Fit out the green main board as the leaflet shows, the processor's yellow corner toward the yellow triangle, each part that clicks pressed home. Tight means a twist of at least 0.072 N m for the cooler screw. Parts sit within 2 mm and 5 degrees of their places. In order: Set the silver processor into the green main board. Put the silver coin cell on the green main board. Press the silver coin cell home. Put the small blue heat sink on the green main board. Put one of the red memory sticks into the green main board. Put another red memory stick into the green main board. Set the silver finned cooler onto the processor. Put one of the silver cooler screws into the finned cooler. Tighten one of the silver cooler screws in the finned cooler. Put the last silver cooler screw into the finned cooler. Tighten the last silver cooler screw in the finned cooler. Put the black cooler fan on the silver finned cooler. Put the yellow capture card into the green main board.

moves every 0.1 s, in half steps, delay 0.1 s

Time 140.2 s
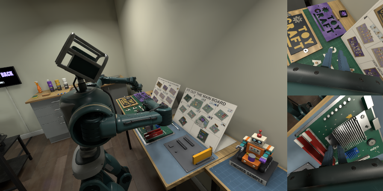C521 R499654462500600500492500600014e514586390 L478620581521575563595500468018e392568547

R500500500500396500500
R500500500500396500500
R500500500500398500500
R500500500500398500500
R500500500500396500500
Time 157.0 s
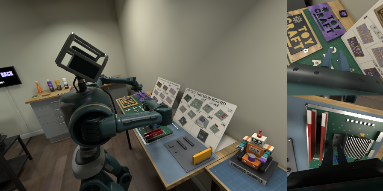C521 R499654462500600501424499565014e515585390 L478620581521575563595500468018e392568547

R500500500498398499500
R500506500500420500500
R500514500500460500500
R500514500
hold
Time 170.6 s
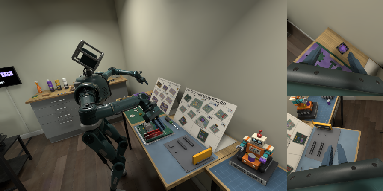C521 R515620407547575453430500429014e427573391 L495626665546576545570501428078e398569653

L550538506497536503500
L548536505498536501500
L546536506497536503500
L542536505497536503500
L539534502497536503500
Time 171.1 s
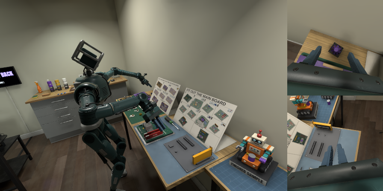C521 R515620407547575454430500429014e427573391 L508636666555579526542500409078e407569651

L533532501499534504500
L527530501499534504500
L516536500499526502500
L510542501500516500500
L504540499500508500500
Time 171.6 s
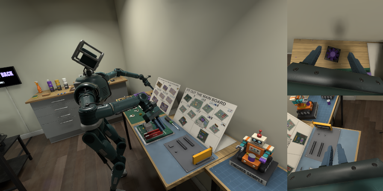C521 R515620407547575454430500429014e427573391 L515645667558581509516499401078e414573648

L502530501
L500516500
hold
hold
L500518500
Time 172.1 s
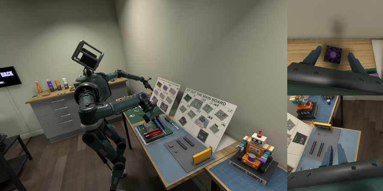C521 R515620407547575454430500429014e427573391 L516651667558581507513499401078e416577647

L500534500502500501500
L500536500
L499530502
L500526500
L500524500
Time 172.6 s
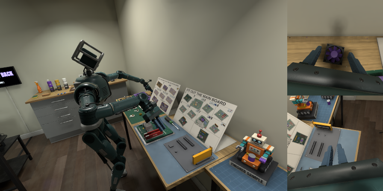C521 R515620407547575454430500429014e427573391 L516658667558581508513500401078e418580646

L500514500
hold
hold
L500500500500500500460
L500500500500500500460
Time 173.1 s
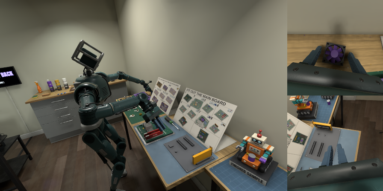C521 R515620407547575454430500429014e427573391 L516662667558581508513500401078e419582645

L500500500500500500460
L500500500500500500460
L500500500500500500460
L500500500500500500490
L500494500500500500490
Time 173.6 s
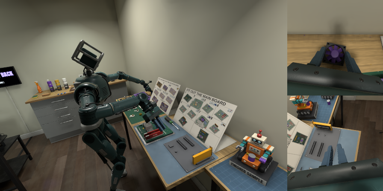C521 R515620407547575454430500429014e427573391 L516662667558581508513500401057e419582645

L500468500500500500490
L497438497500502500500
L477426479500508500500
L458432455500516500500
L453446431498522499500
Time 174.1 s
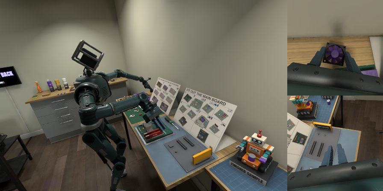C521 R515620407547575454430500429014e427573391 L511647662559581505507501400057e410574650

L456460411498528501500
L464468397499528502500
L472474393500526500500
L476478390498524499500
L479482388498522501500e496492499
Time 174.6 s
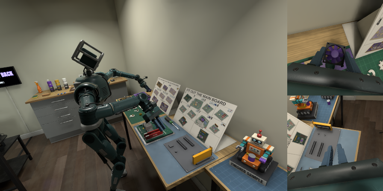C521 R515620407547575453430500429014e427573391 L501638635558581490483500401057e398573653

L481484389499520502500e504488499
L483486388500520500500e513490497
L485488388498520499500e527492493
L487490389498518499500
L489490389500518500500
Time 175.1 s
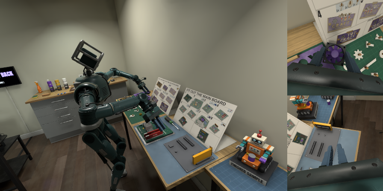C521 R515620407547575453430500429014e427573391 L497634605555581480466500406057e403570652

L492492388500518500500
L492492388500518500500e560488477
L492494388500518500500e566486472
L493494388498518499500e567488469
L493496388498516499500e571492461
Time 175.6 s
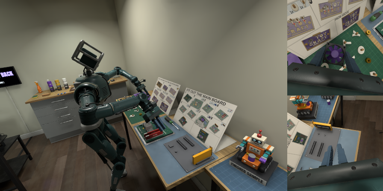C521 R515620407548575453430500429014e427573391 L494633577552581472452500412057e416567647

L493496388500516500500e572494458
L493496388500518500500e572494451
L495498389498518499500e572496441
L495498389498518499500e570498434
L495498389500518500500e567500429
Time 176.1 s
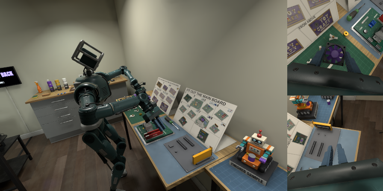C521 R515620407547575453430500429014e427573391 L492632547546581464438500421057e436566634

L495500389500516500500e562502426
L497502389498518499500e558506418
L497502389498518499500e551506419
L497502389500520500500e546508415
L497506389500520500500e539508411
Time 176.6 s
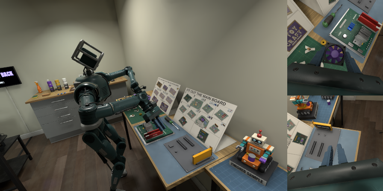C521 R515620407548575453430500429014e427573392 L491632516539581456426500433057e453566613

L497508389498522499500e532506407
L497508389498524499500
L499508392499526498500
L498512394501526498500
L499518406500526500500
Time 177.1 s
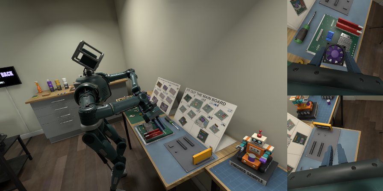C521 R515620407547575453430500429014e427574391 L490635486529581449413500451057e461569588

L498522423498524499500
L501528452498514499500
L502530478
L502520494
hold
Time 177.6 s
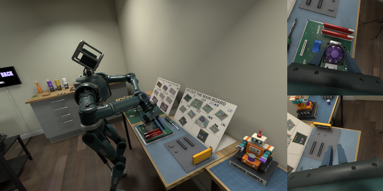C521 R515620407547575453430500429014e427574391 L490642471521581445407499463057e462577572

hold
hold
L502500501
L500504500
L496512499
L496516499
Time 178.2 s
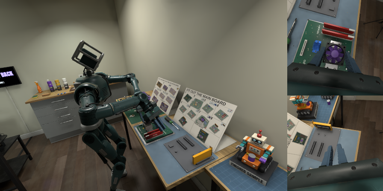C521 R515620407547575454430500429014e427574391 L490643471522581445407500463057e462578572

L498516499
L498516501
L498514501
L500512500502500501500
hold
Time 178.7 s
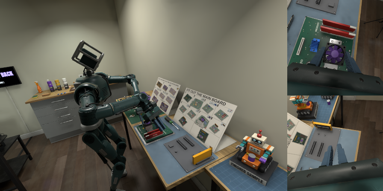C521 R515620407547575454430500429014e427574391 L489646471522581445407500463057e462580571

hold
L500504500500500500500
hold
hold
L500512500
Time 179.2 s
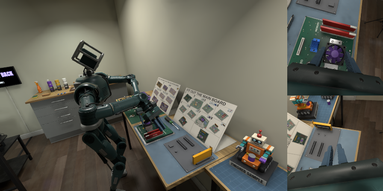C521 R515620407547575453430500429014e427574391 L490647471522581445407500463057e462580571

L500520500
L500524500
L499528502e499506496
hold
hold
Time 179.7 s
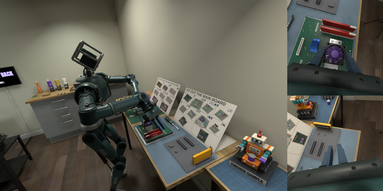C521 R515620407548575453430500429014e427574391 L490647471522580444407500463057e462580571

hold
L500516500
L500506500
L500502500
L500498500
hold
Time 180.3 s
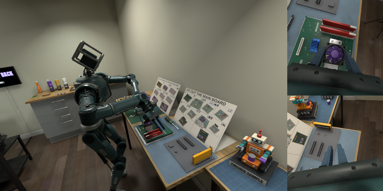C521 R515620407547575454430500429014e427574391 L490647471522580445407500463057e462580571

L502500501
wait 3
R500502500500500500520 L500500500502500501510
hold
L500500500
hold
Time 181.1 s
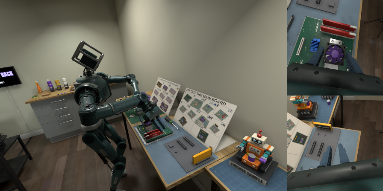C521 R515620407548575454430500429025e427574391 L490647471522581445407500463067e462579571

hold
hold
L501488502500498500500
L500466506500494500500
L499456518500484500500
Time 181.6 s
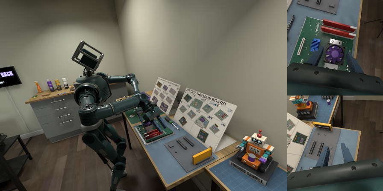C521 R515620407547575454430500429034e427574391 L490643471523581446408500461067e462577571

L501464534499472502500
L501472550499464502500
L498472566500462500500
L496472582500464500500
L494472596500464500500
